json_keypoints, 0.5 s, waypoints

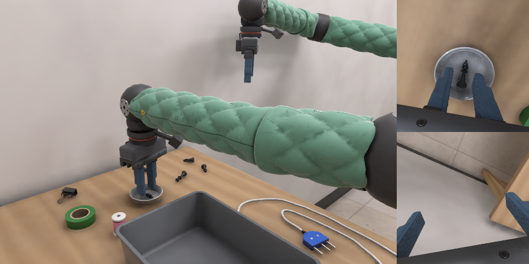R 773 -130 243, 0 0 -100, 0 100 0, 110. L 983 273 32, 0 0 -100, 36 93 0, 27. Camera 718 887 413, 20 -92 -34, -98 -22 0
{"right": {"points": [773.1, -129.5, 363.4, 772.7, -194.8, 243.6, 772.8, -64.8, 243.3]}, "left": {"points": [983.1, 273.4, 151.8, 991.0, 295.4, 31.7, 974.2, 251.3, 31.8]}}

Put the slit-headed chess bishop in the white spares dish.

{"right": {"points": [772.1, -130.0, 364.2, 771.9, -195.2, 244.3, 772.0, -65.2, 244.1]}, "left": {"points": [982.4, 272.9, 242.0, 1005.2, 333.5, 121.9, 959.0, 212.0, 122.1]}}
